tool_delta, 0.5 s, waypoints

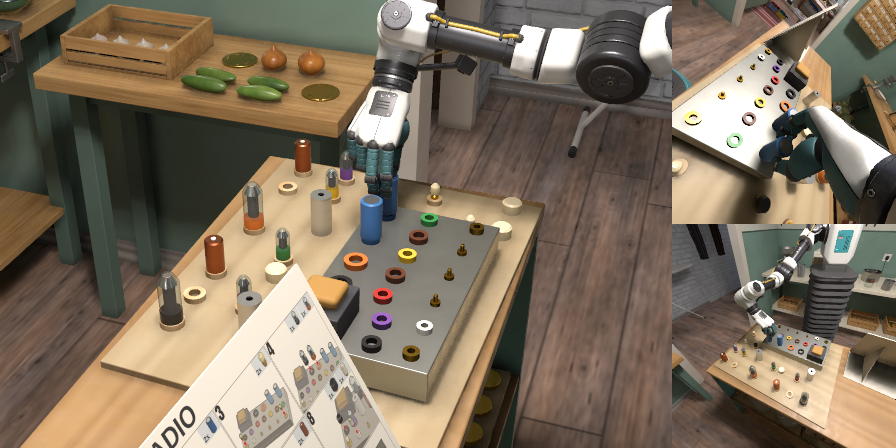R 74 760 1318, 0 100 0, -37 0 -93, 25, tips 15 26 124, 24 66 125, 7 66 125, -10 40 64, -21 39 58. Base. Camera 882, 0 53 85, 100 0 0

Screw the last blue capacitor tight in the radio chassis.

R500500500501500532484t501514497i499492498m499493498r500500494l501501496 B500500500
